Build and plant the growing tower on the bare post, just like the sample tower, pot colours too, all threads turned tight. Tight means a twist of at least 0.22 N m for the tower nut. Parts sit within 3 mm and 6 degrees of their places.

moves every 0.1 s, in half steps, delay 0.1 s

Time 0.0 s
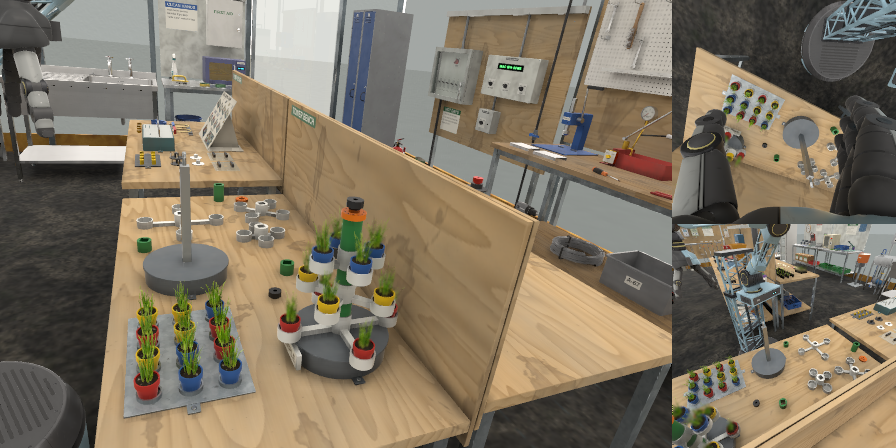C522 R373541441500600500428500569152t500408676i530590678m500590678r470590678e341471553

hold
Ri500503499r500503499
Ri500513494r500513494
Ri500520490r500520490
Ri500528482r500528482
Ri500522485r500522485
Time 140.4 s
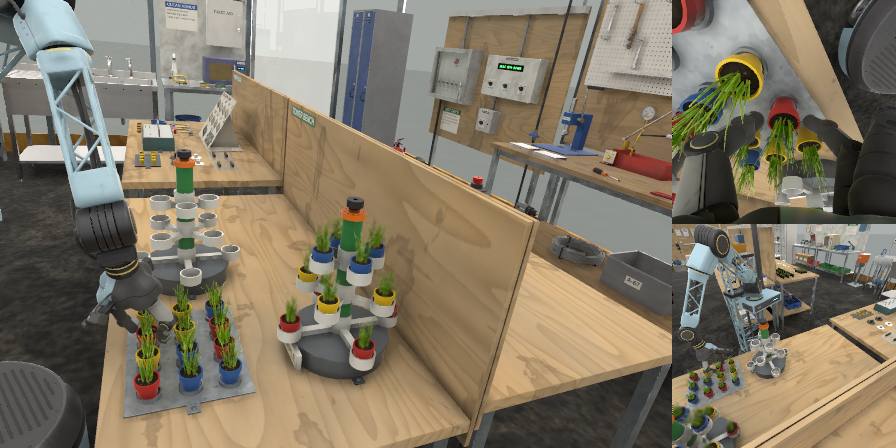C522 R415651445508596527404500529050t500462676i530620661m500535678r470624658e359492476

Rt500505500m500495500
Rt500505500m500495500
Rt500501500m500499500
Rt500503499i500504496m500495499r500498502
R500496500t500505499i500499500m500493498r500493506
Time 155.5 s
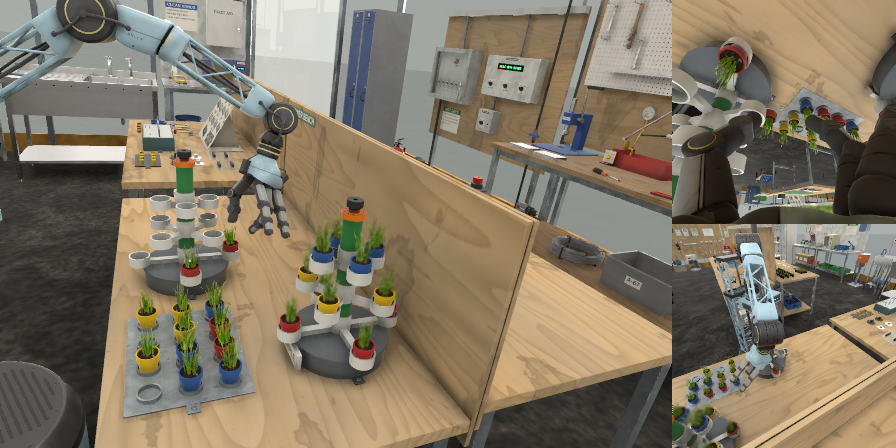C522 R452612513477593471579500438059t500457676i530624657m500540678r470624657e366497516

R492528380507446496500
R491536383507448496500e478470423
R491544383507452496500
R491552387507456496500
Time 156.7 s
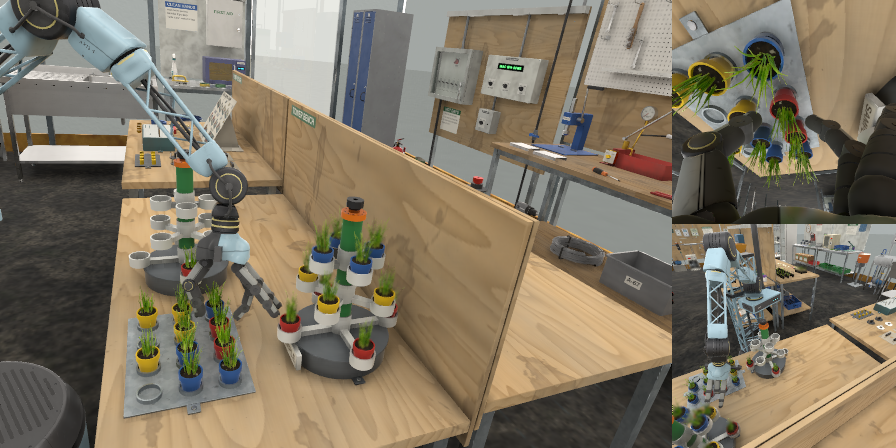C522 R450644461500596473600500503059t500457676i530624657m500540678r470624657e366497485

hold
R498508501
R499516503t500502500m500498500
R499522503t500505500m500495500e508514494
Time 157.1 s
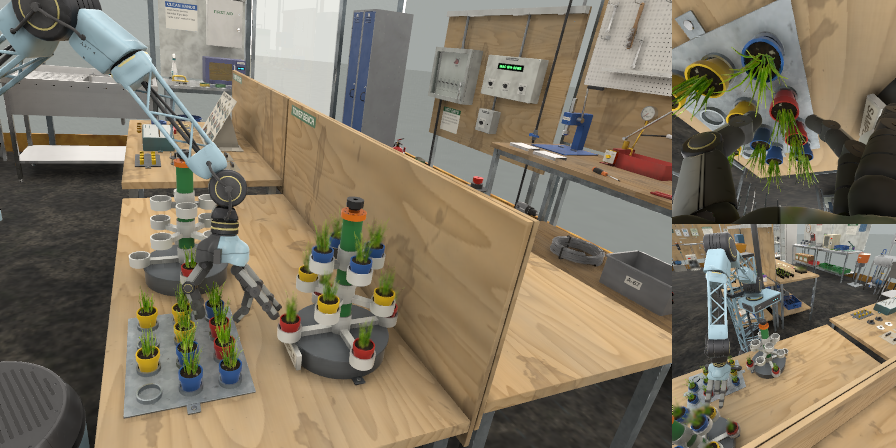C522 R450646461501596472600500502059t500457676i530624657m500540678r470624657e367499486

R500522500t500503500i500499501r500499501e508514494
R499518498t500501500i500500499m500499500r500501499
R501512502t500503500m500498500
R501506502t500506500m500495500r500501499
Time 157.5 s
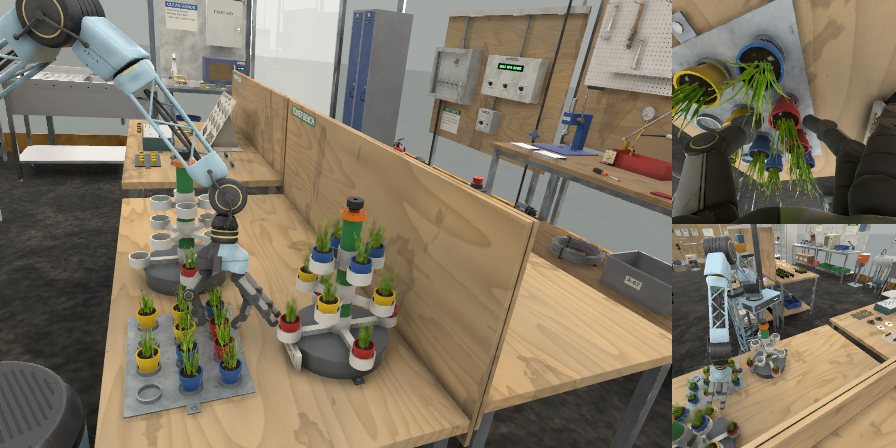C522 R450650461501596472600500502053t500460676i530623659m500536678r470624657e369501485

R500504500t500510500m500495500
Rt500505500m500495500
Rt500505500m500495500
Rt500501500m500499500
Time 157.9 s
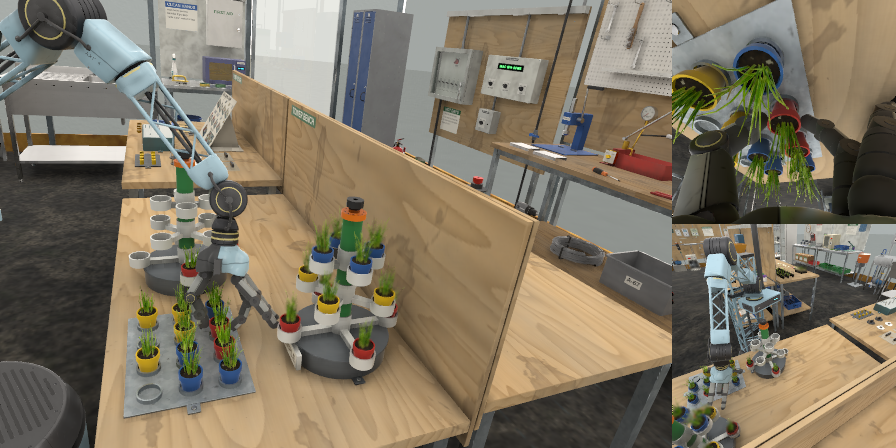C522 R450651461501596472600500502041t500467676i530619662m500531678r470625657e369501485

Rt500504499i500504497m500495499r500497503
R500496500t500505499i500499501m500493498r500493506
R500474500t500506499i500496503m500492498
R502448504i500493506r500492506
R513416516i500493505m500492498r500492506
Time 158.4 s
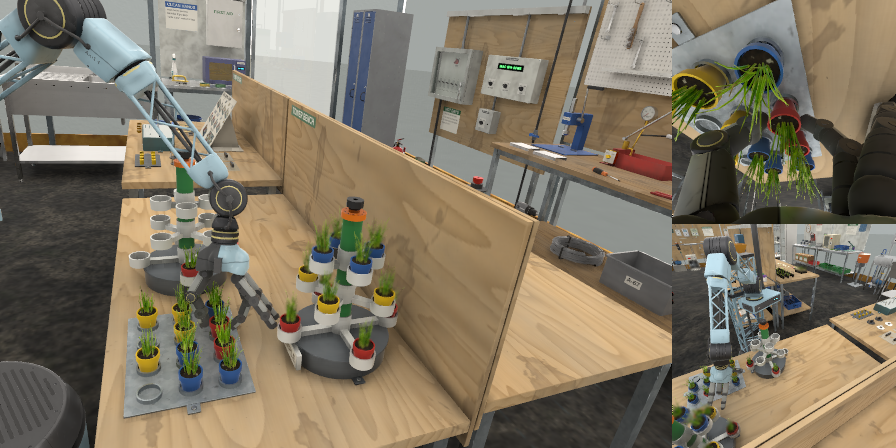C522 R450649461501596472600500502040t500468676i530619662m500531678r470619661e368500485

R521398532i500493505r500492506
R521390557500498500500r500492505
R514394578500494500500i500494504r500492505e467456528
R507404596500492500500r500493504e467460533
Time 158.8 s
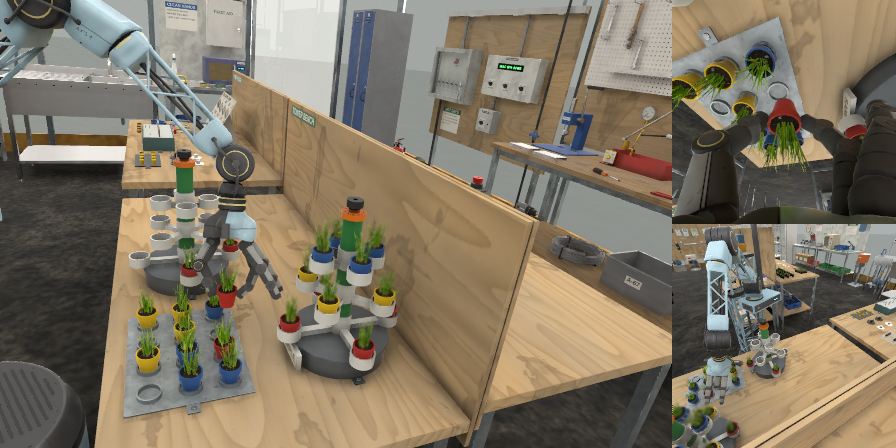C522 R453630467501596473600499503039t500468676i530611668m500531678r470611668e362491488

R501416606501490502500r500493504
R492426615501488502500
R488430619498486501500i500498501r500496502
R482438620498484501500
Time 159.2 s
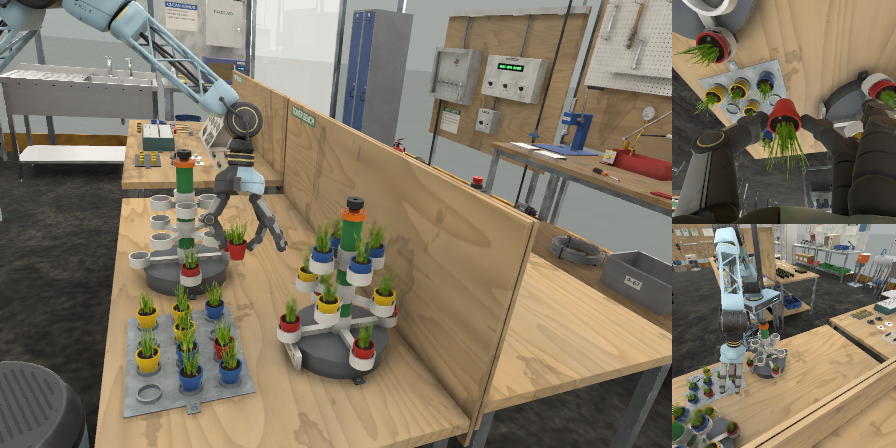C522 R454611489503596473599500510039t500468676i530607671m500531678r470602673e354483496

R478442622500484500500
R474450624501484502500i500498501
R470454624501482502500e473480534
R462466626500482500500e472482533
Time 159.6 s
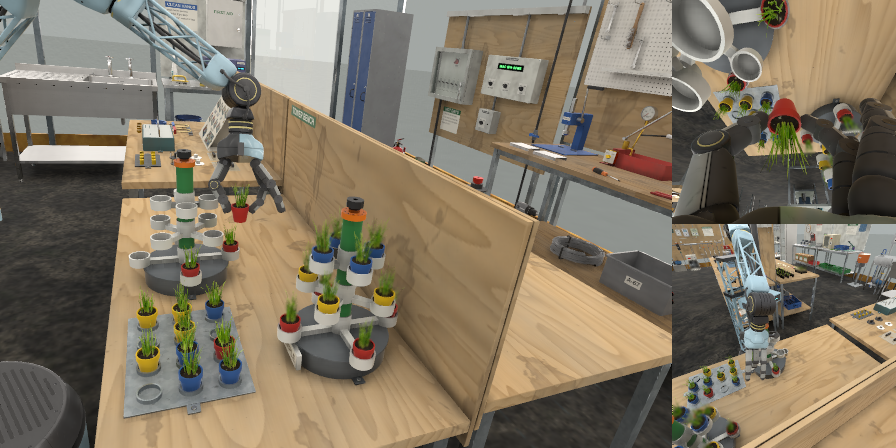C522 R449598515506596473598500522039t500468676i530605672m500531678r470600673e347477507

R451474623500482500500i500498501
R439494620501480502500
R429512611501480502500
R417534595500480500500i500498501
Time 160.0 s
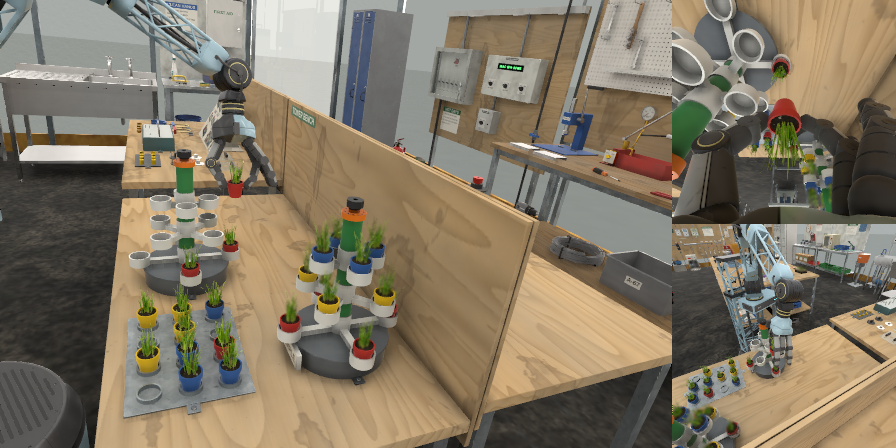C522 R439593542510596474593500536039t500468676i530603673m500531678r470600673e340473514

R407550582500482500500
R401566561501484502500e477488521
R402578537501486502500e483492515
R409588507503490501500e489494513
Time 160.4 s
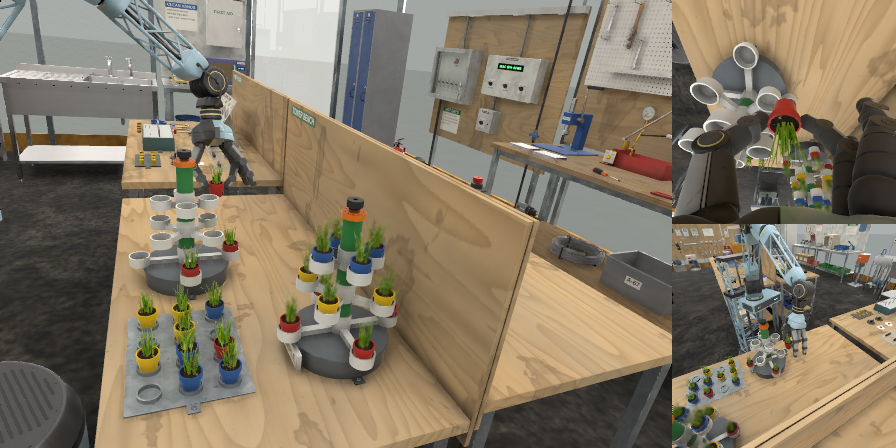C522 R418606560514596475587500549039t500468676i530601673m500531678r470600673e334470522

R416592485502494499500e495498512
R433584472
R454570468501498502500
R476552476
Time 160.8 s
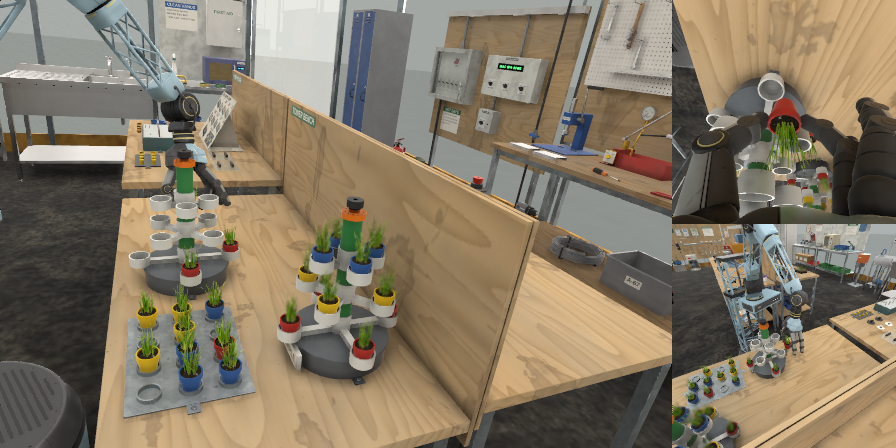C522 R403622558516596476585499553039t500468676i530601673m500531678r470600673e333470525

R490536485
R497518495
R499506498
R500500500
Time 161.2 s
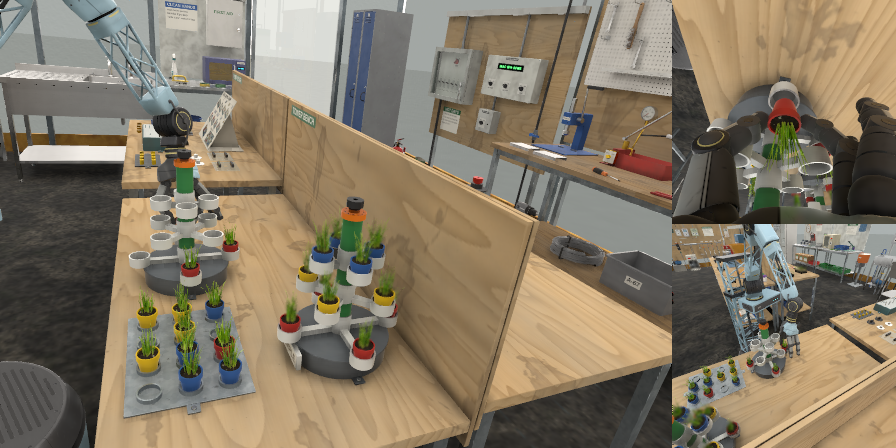C522 R400631554515596477585500553039t500468676i530601673m500531678r470600673e336472526

hold
hold
hold
R500506500
R499512498
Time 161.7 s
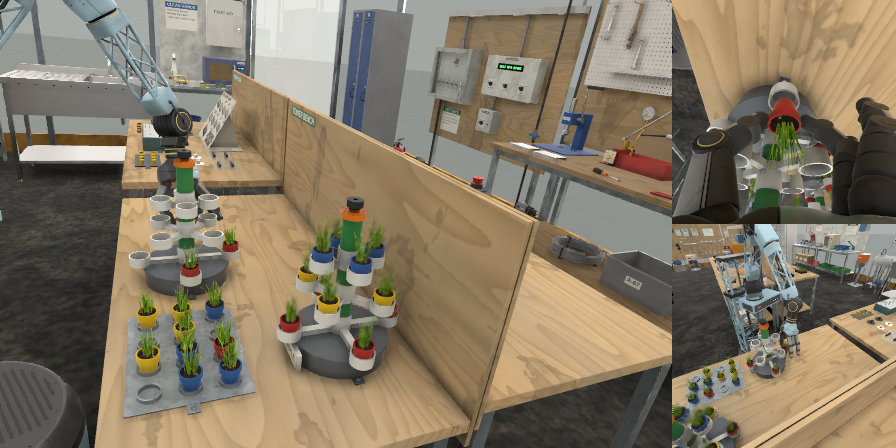C522 R400631554515596477585500553039t500468676i530601673m500531678r470600673e336472526

R499524498
R500532500
R500532500
R500522500t500504499i500499500m500494499
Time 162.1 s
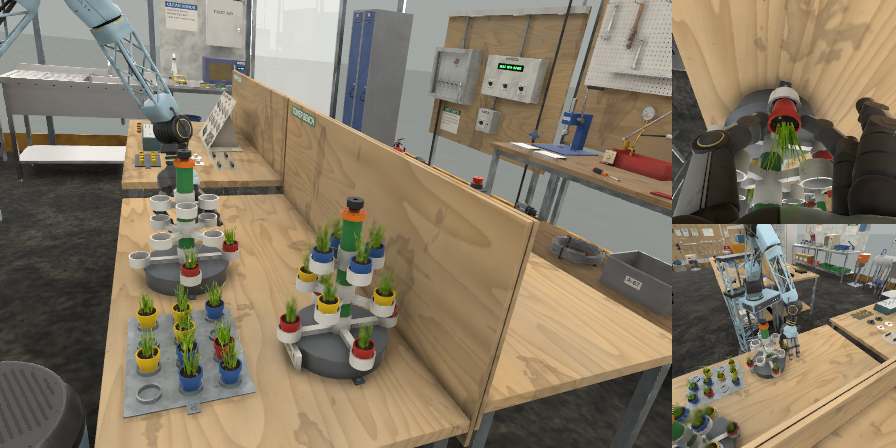C522 R400636554515596477585500553039t500468676i530601673m500531678r470600673e338474528

R498512501t500501500m500498500
Rt500499500i500501500m500501500
R500502500i500501500
Rt500499500m500501500
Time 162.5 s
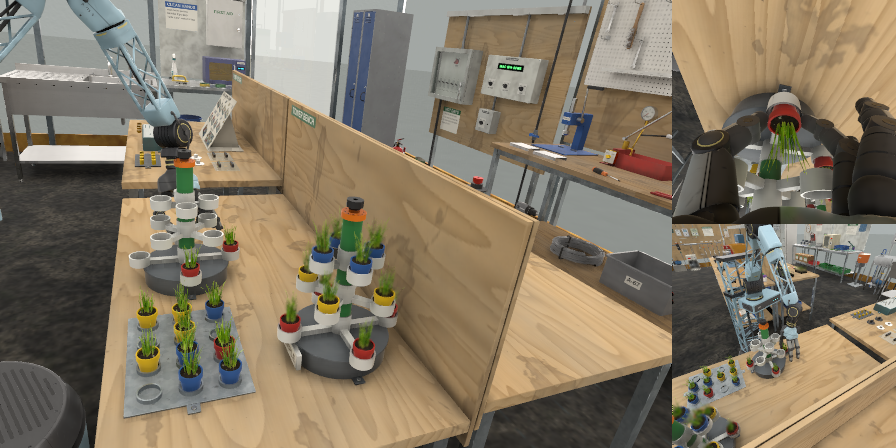C522 R399639554515596477585500553042t500467676i530602673m500532678r470600673e340476530

Rt500499500m500501500
Rt500496500m500503500
Rt500492500i500507495m500506500r500508496
Rt500491500i500514491m500508500r500515491
Ri500516489m500506500r500518489
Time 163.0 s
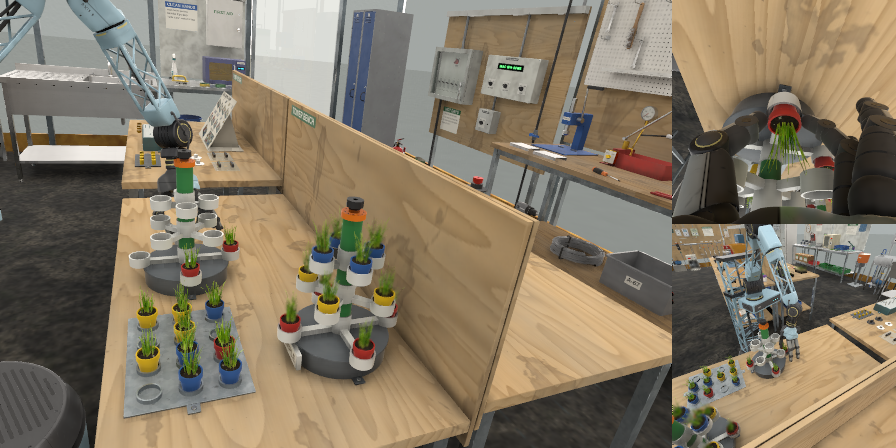C522 R399639554515596477585500553048t500464676i530602673m500535678r470602673e340476530

Ri500514490m500503500r500514489
Ri500511492r500510492
R497486504i500508494r500507494
R494464510
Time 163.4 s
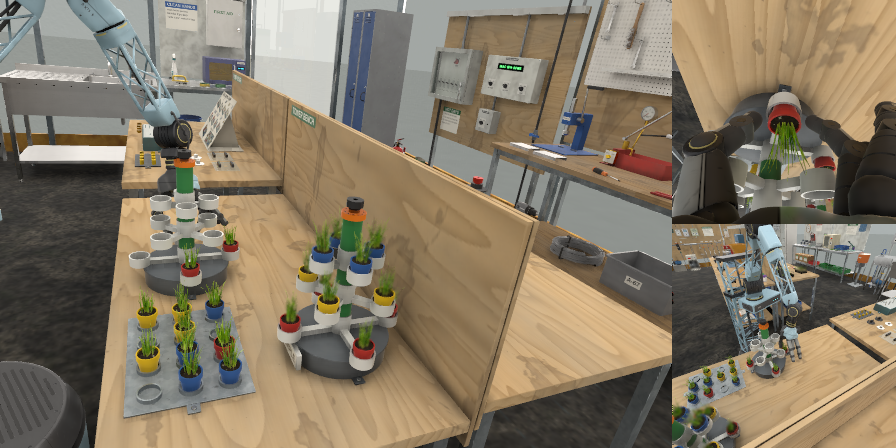C522 R399639554515596477585500553059t500458676i530622660m500540678r470621660e339475530

R491436514
R490418512
R494402501e446458456
R496392488501498502500
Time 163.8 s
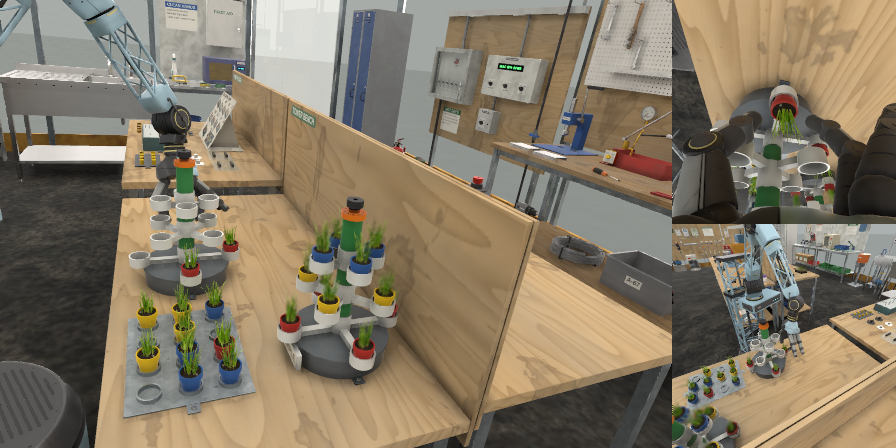C522 R398627557515596477585500553059t500457676i530624657m500540678r470624657e332470526

R504384473501496502500
R507378462500492500500
R513380452498490501500
R518384443498488501500
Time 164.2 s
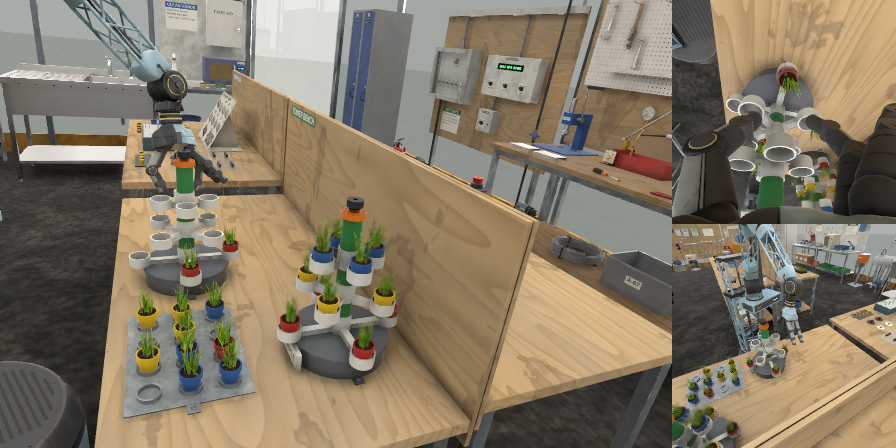C522 R398599551516596478582499557059t500457676i530624657m500540678r470624657e313458513

R527394434498484501500
R532402427500482500500
R540422425500482500500
R546448429498482501500
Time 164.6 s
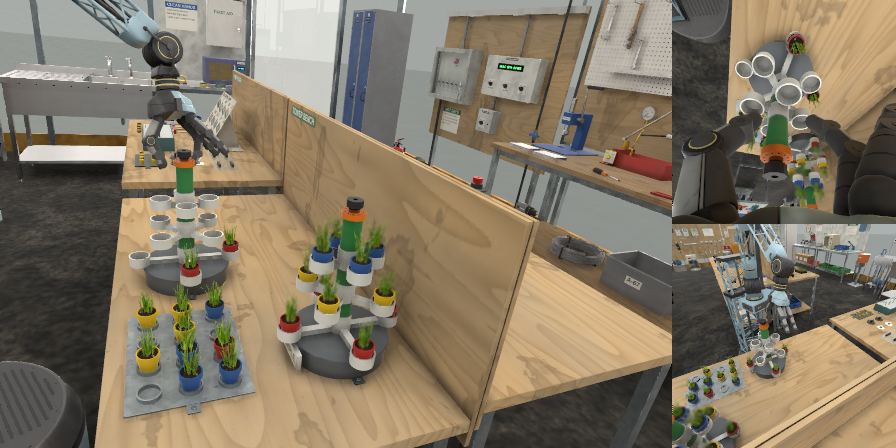C522 R404577537519596480575499567059t500457676i530624657m500540678r470624657e300453506

R552474430498482501500
R552492428498484501500
R552508419499482498500
R557522410499480498500e533508469
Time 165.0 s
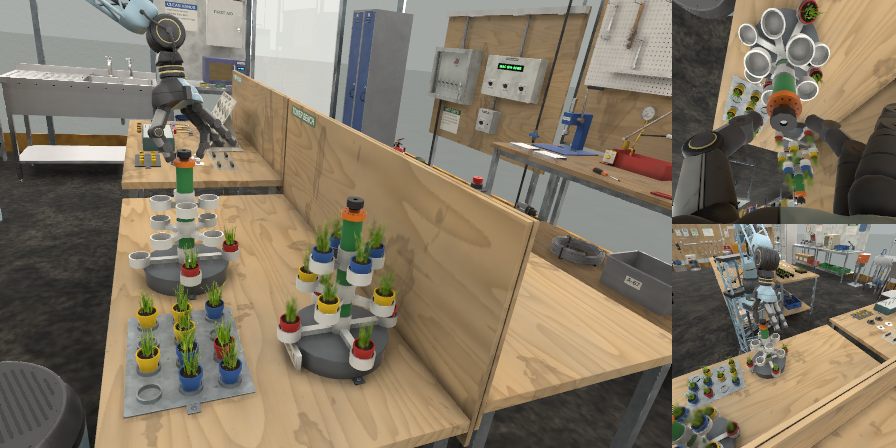C522 R415572521520596482565500576059t500457676i530624657m500540678r470624657e303454502

R558538400499480498500
R559550397500480500500
R555558399500480500500
R552562401499480498500
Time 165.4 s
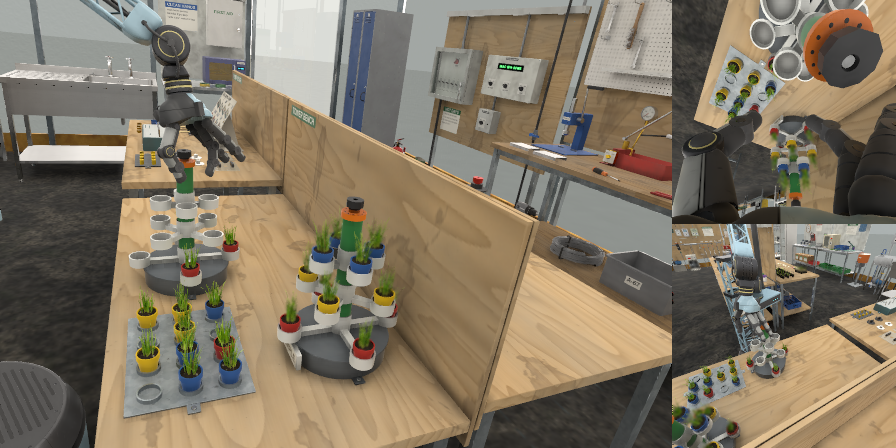C522 R426580503522596485554500584059t500457676i530624657m500540678r470624657e311456496

R552568401499482498500
R551572403501484497500
R548576407501484497500
R547578408499486498500
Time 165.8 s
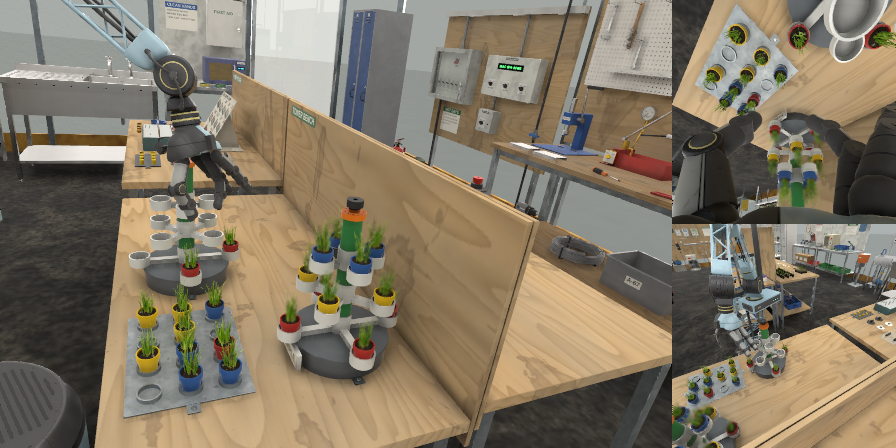C522 R437594482524596489542500591059t500457676i530624657m500540678r470624657e324463486

R545580409499486498500
R546584411499488498500e561556430
R542588412499490498500
R542594420501492497500
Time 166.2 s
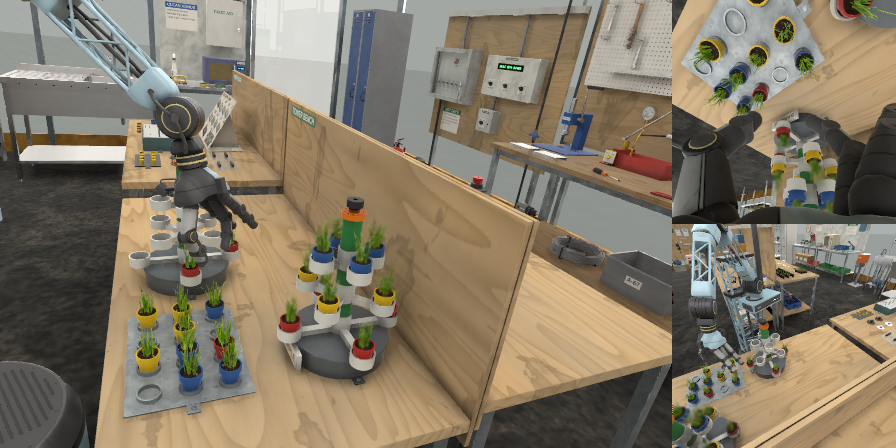C522 R448613460525596491532500595059t500457676i530624657m500540678r470624657e341477468

R535594430
R528590440499498498500
R520582456
R513576473
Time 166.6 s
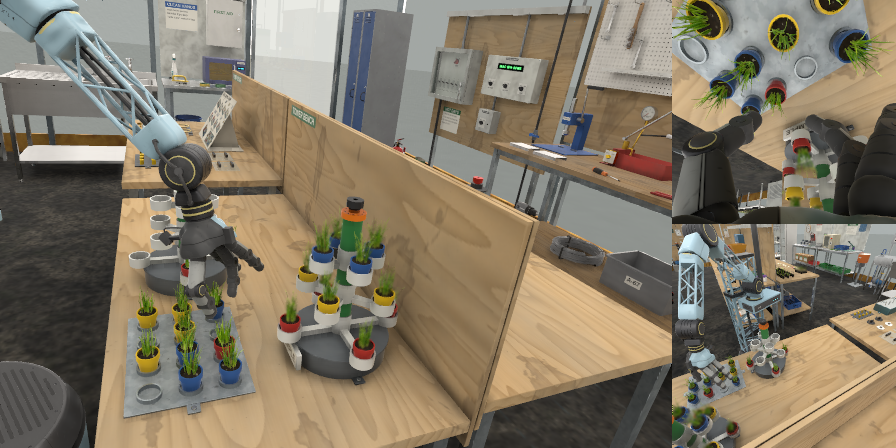C522 R455632446525596493529500596059t500457676i530624657m500540678r470624657e352490458

R509562486
R503546496
R500528500
R500512500499500498500
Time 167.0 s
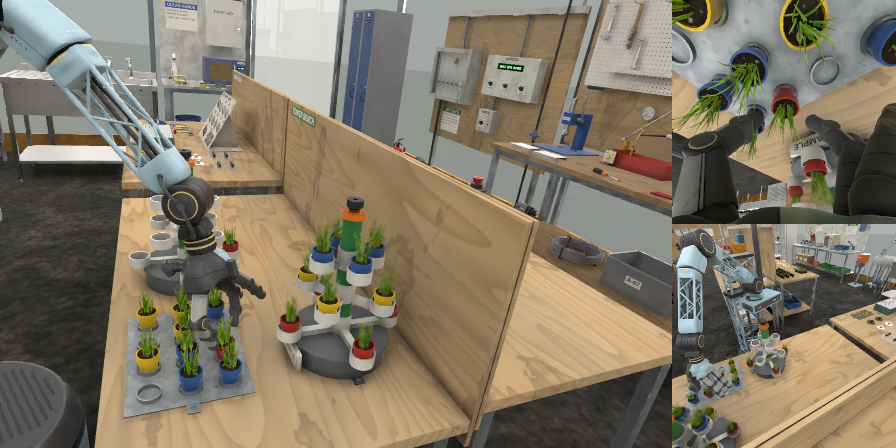C522 R456644443526596492529500596059t500457676i530624657m500540678r470624657e356496457

hold
hold
R499508503
R499516503t500502500m500498500
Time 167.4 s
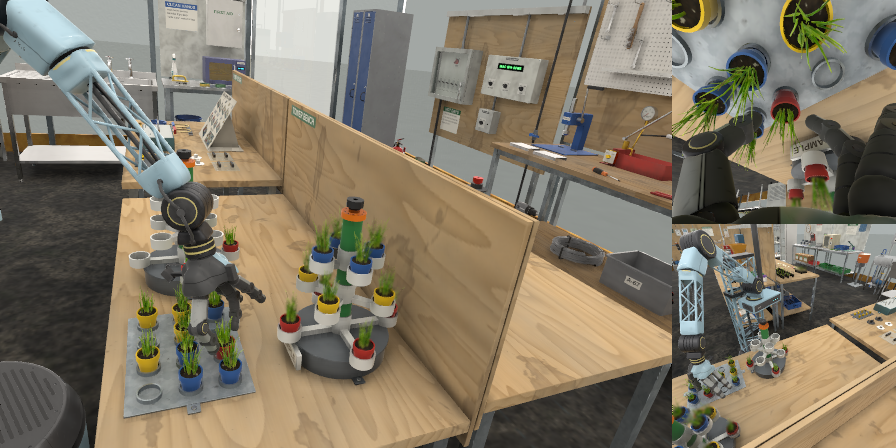C522 R456645443526596492529500596059t500457676i530624657m500540678r470624657e357497457

R501522502t500501500m500499500
R500522500t500504499i500499501m500494499r500498502
R500518500t500502500i500500499m500498500r500501499
R501512502t500505500m500496500
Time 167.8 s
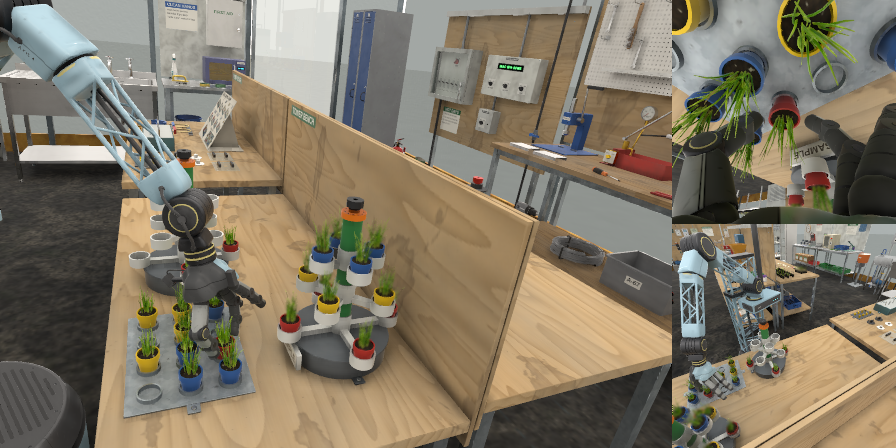C522 R456649443526596492529500596057t500459676i530624658m500539678r470624657e359499457

Rt500507500m500494500r500501499
R498502501t500510500m500495500
Rt500505500m500495500
R500500500t500505500m500495500
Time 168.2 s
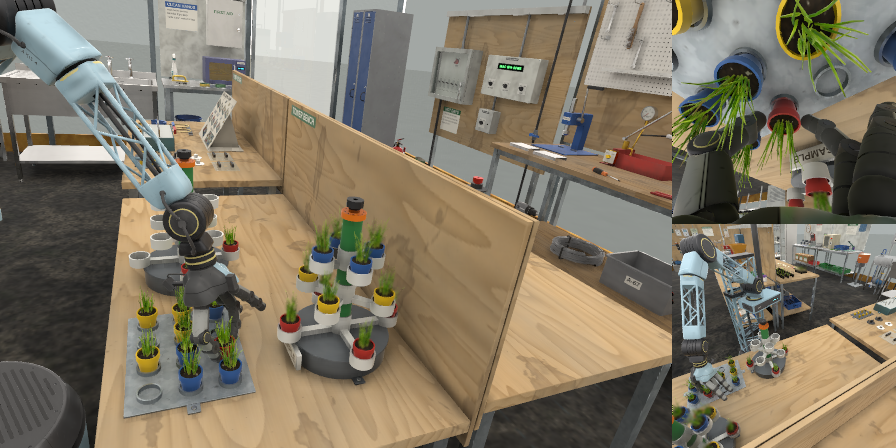C522 R456651443526596492529500596043t500466676i530619662m500532678r470625657e360500457

Rt500501500m500497500
Rt500504499i500503497m500494498r500496504
R500496500t500505499i500499501m500493498r500493506
R501480502t500506498i500496503m500492498r500493506
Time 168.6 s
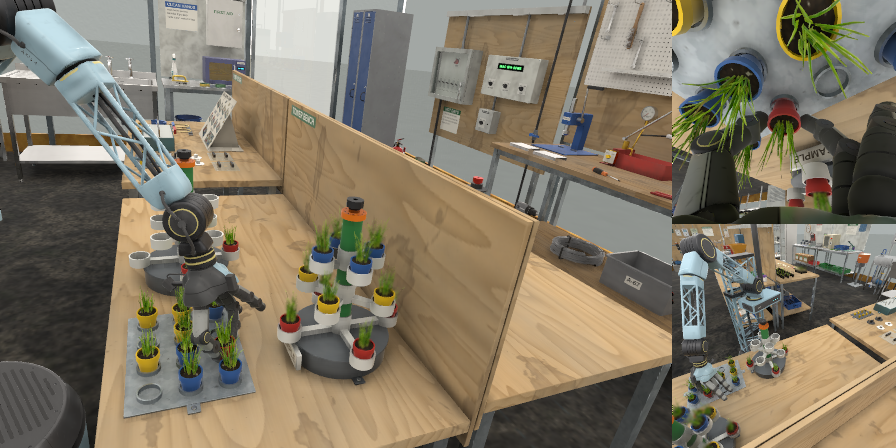C522 R456651443526596492529500596040t500467676i530618663m500531678r470622660e360500457

R501456506i500495503r500492506
R501434520500502500500i500496503r500492506
R498424535500508500500i500499501r500492506
R486426546500528500500t500505499i500501499r500492505
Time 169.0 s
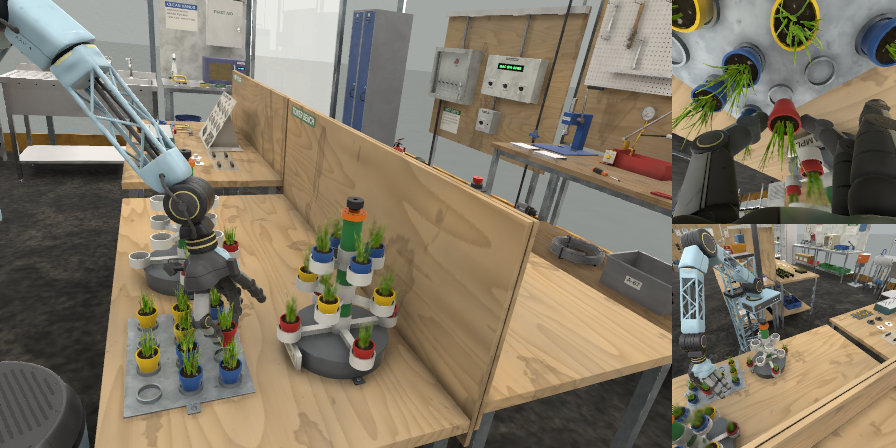C522 R457639447526596492531500595039t500468676i530610669m500531678r470612667e355492461

R471434549500548500500
R468450546500560500500m500492498r500495503
R468464537499564503500i500497501r500494503
R467472531499568503500i500496503r500494503
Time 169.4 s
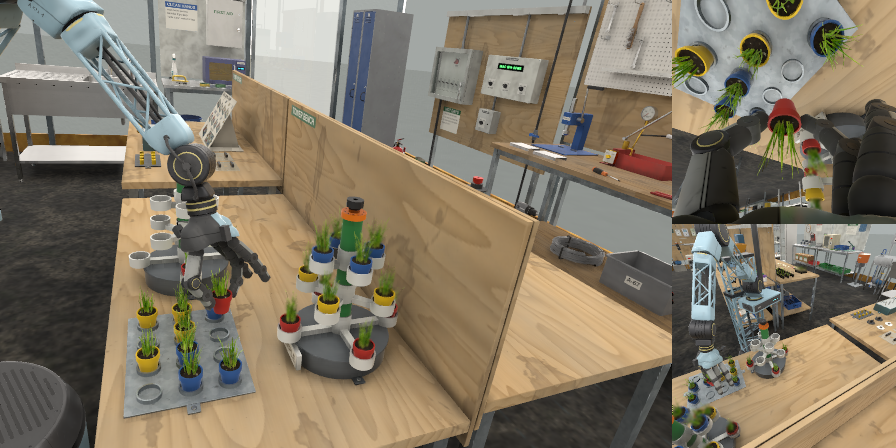C522 R450628456521596482566499575039t500468676i530610669m500531678r470605671e352482481

R464474530501572502500i500495503
R464476530500576500500i500495503r500497501
R463482528499580503500i500499500e502498569
R462484527499580503500i500498501e505504558
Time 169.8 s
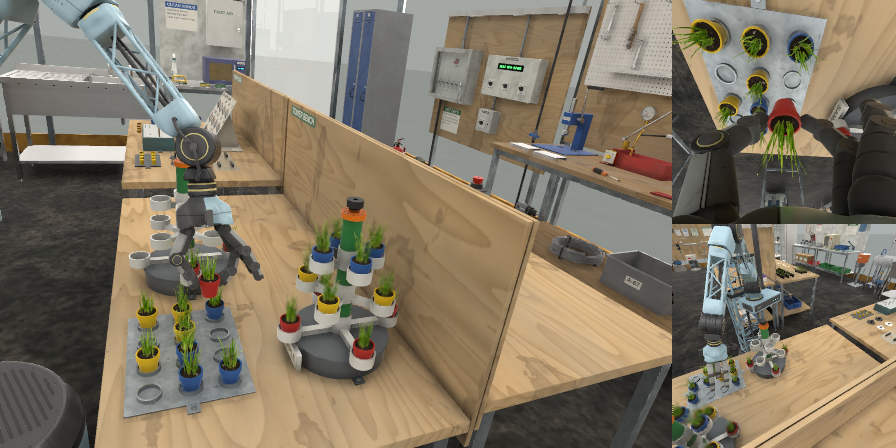C522 R443623461511596475593499537039t500468676i530604672m500531678r470600673e351480494

R462486522499580503500e506506551
R462488522499580503500i500497502e507508544
R464492521499580503500
R463494519501582502500
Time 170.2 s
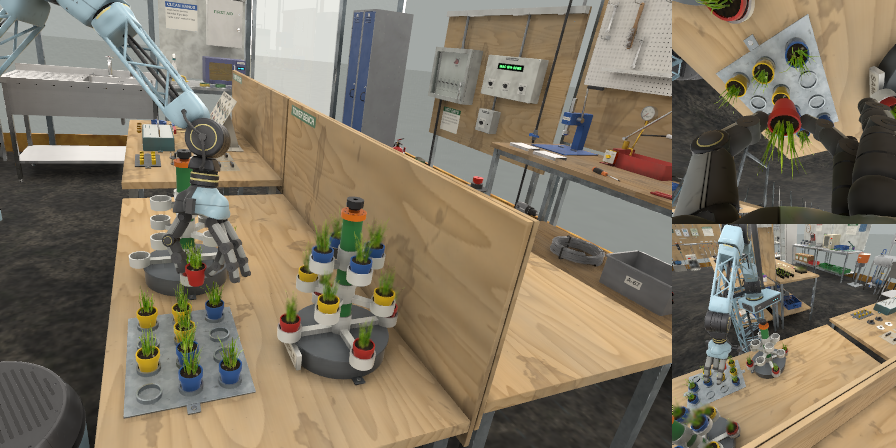C522 R435620466495596473598499478039t500468676i530603673m500531678r470600673e351480505

R462494518501582502500
R462492518501580502500
R462494518501580502500
R462496518501580502500
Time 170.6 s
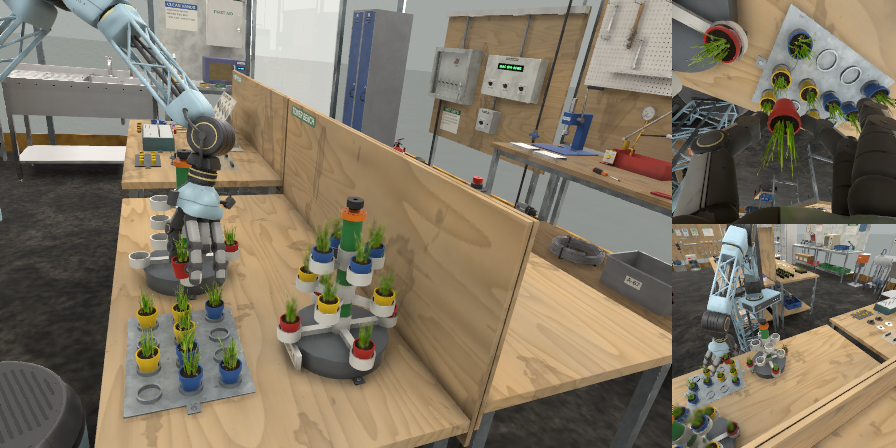C522 R426619470480596482568500427039t500468676i530602673m500531678r470600673e352482511

R460498514501580502500
R461498516501580502500
R461498516500580500500
R461498516500580500500
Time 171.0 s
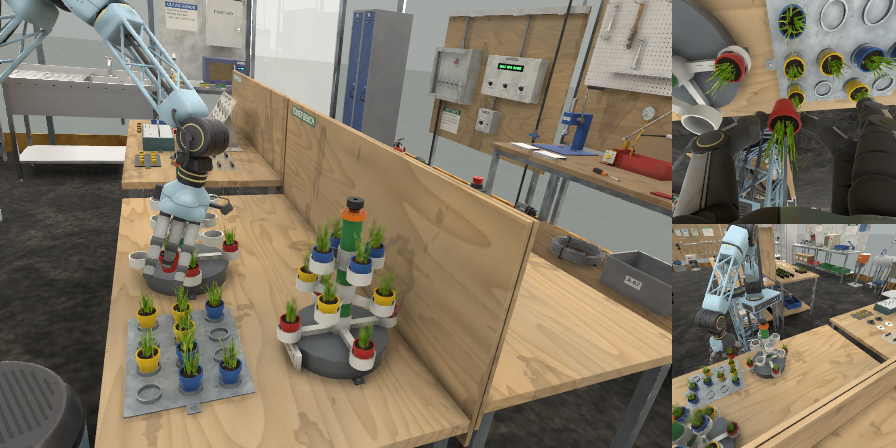C522 R417618475473596498507500400039t500468676i530602673m500531678r470600673e351481513

R460498514501580502500
R458498515501578502500
R459500517501578502500
R458500520500580500500
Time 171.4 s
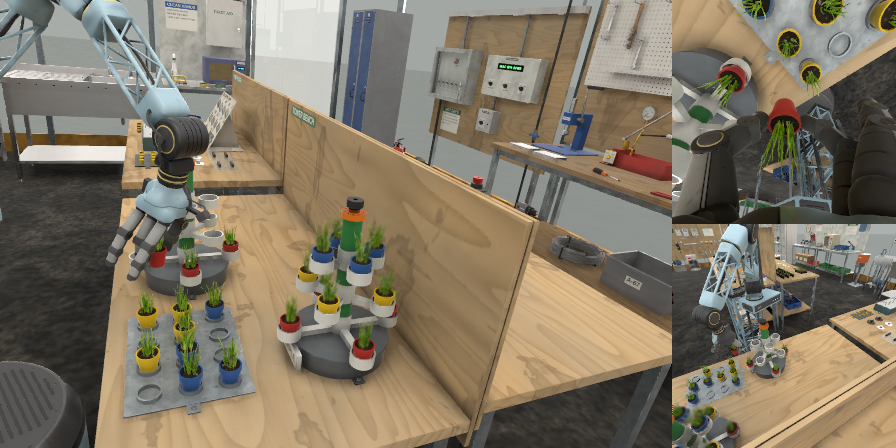C522 R408618479476596513451500413039t500468676i530602673m500531678r470600673e347478514

R458500520500580500500
R457500520500580500500
R457502520500580500500
R456502523502580499500
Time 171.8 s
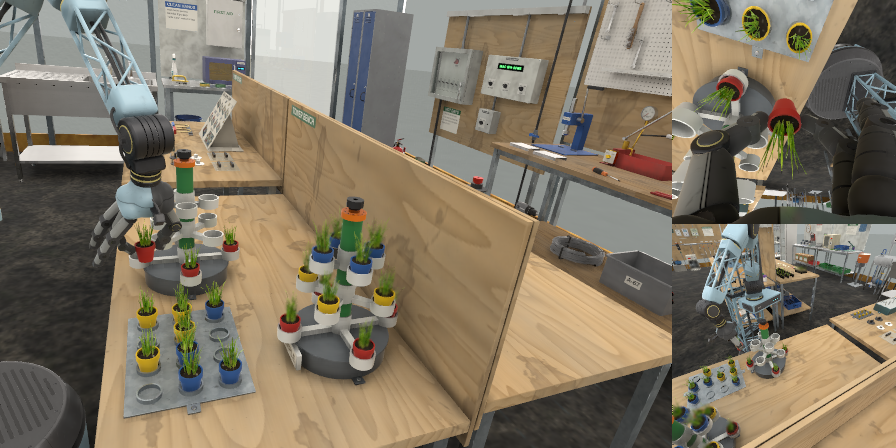C522 R401618482486596523413500450039t500468676i530602673m500531678r470600673e342474515

R457502525502578499500
R456504528501578502500
R456506532501580502500
R457506538500580500500
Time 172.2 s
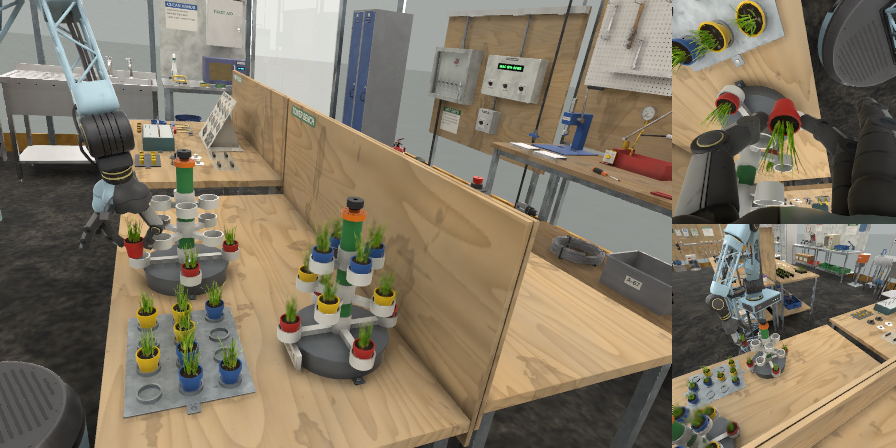C522 R392619488502596528400500507039t500468676i530602673m500531678r470600673e332467517

R459508546500578500500
R463512558501576502500
R470520572501568502500
R479524581498554501500
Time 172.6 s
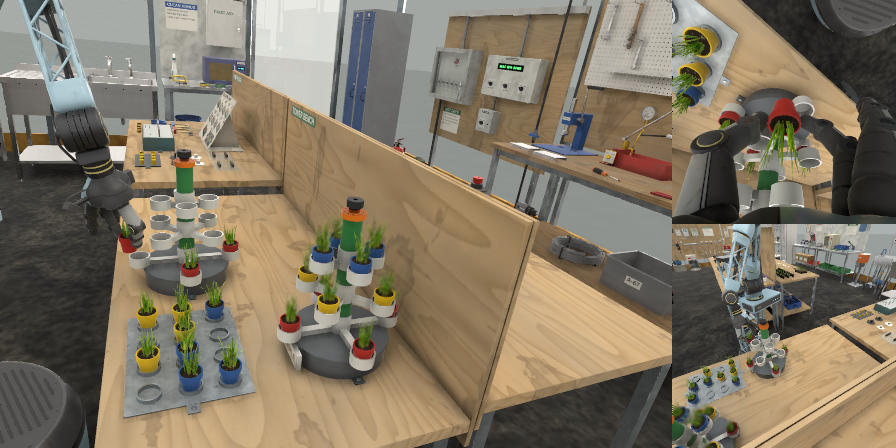C522 R384622499517596523420500560039t500468676i530602673m500531678r470600673e319461521

R493530578498530501500
R503532562
R505532536
R503524514
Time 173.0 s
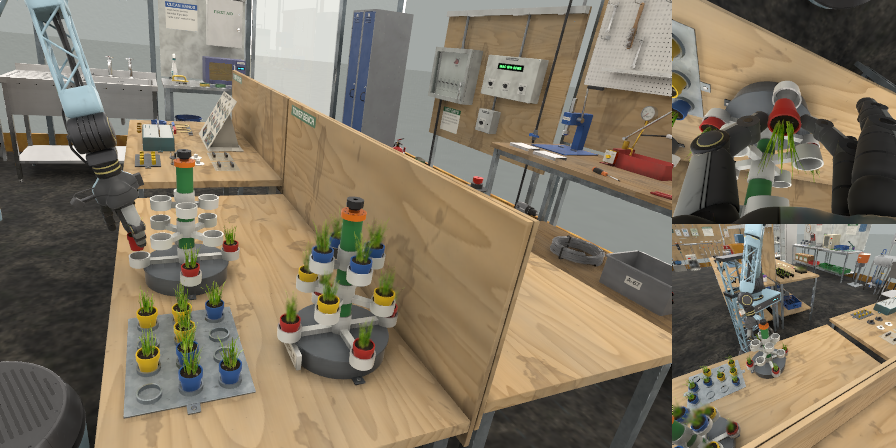C522 R383628513520596518434500575039t500468676i530602673m500531678r470600673e316462529

R500512504e514506493
R501504502e506500490
Re502500495
hold
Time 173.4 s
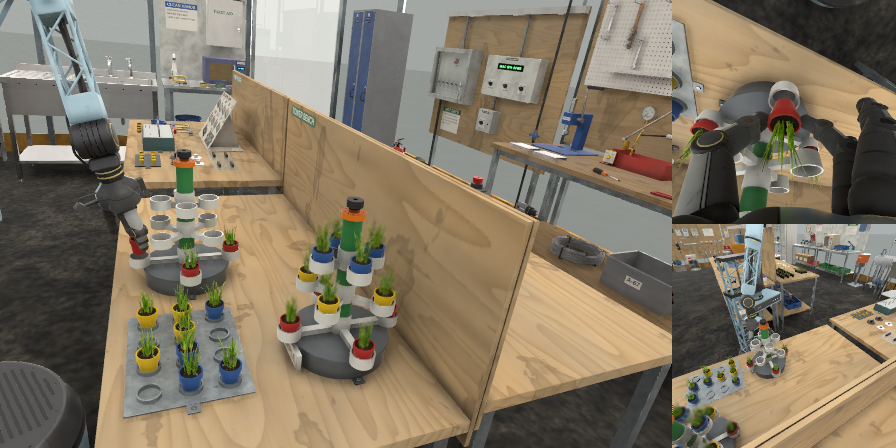C522 R383631514520596518433500574039t500468676i530602673m500531678r470600673e319463529

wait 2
R499506498
R499512498501500502500
R499524498
R500532500
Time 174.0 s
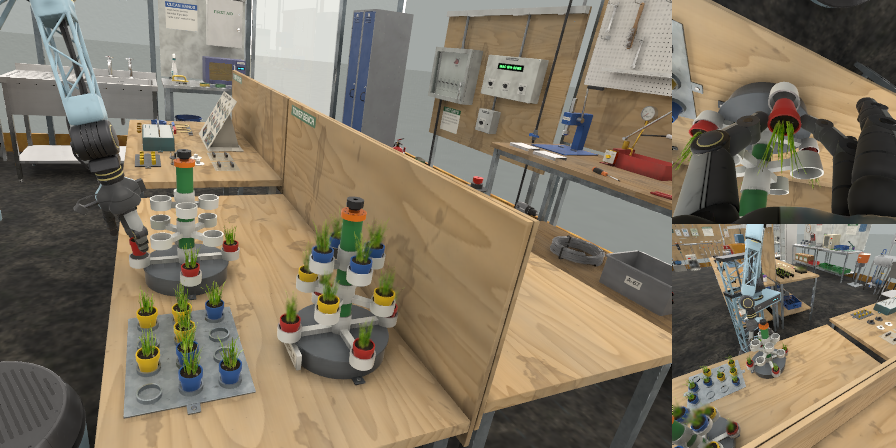C522 R383632514520596518433500574039t500468676i530602673m500531678r470600673e320464529

R500530500
R500522500t500504499i500500499m500494498
R499512498t500501500i500500499m500498500
R499506498t500499500i500501500m500501500
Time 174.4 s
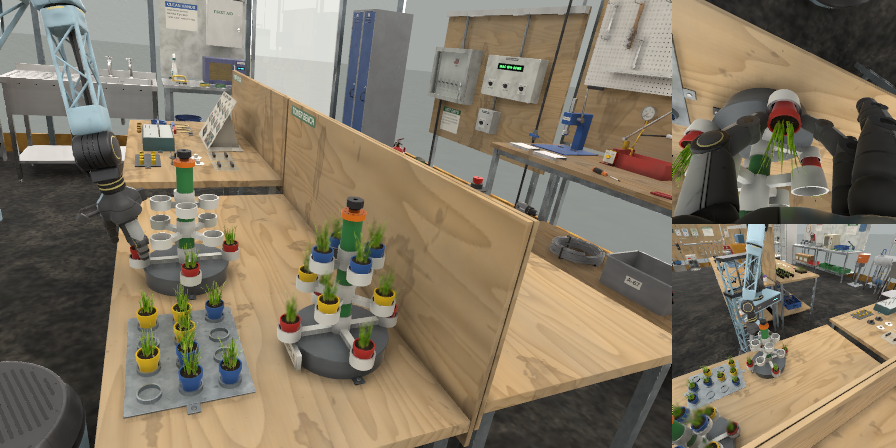C522 R383638514520596519433499574039t500468676i530602674m500531678r470600673e327468531

Ri500501500
Rt500499500m500501500
Rt500499500m500501500
Rt500496500m500503500
Rt500492500i500507496m500506500r500508496
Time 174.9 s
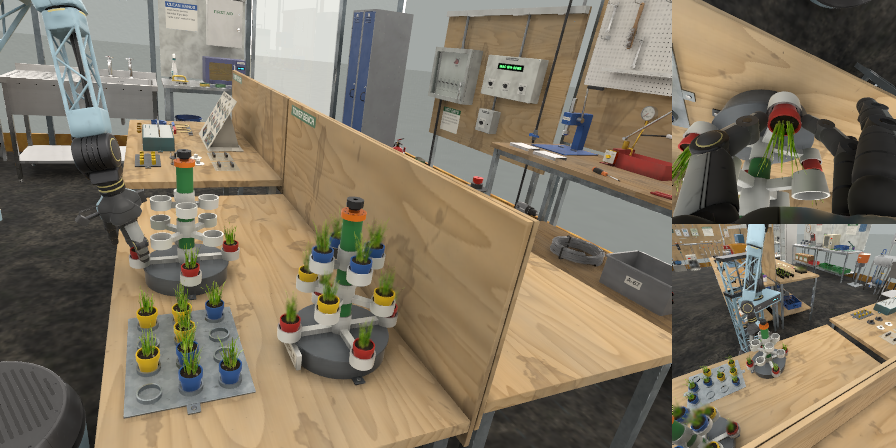C522 R383639514520596519433499574043t500466676i530602673m500533678r470600673e328468531

Rt500491500i500514491m500507500r500516491
Ri500515490r500519488
Ri500512491r500516489
R497492499i500510492r500510492
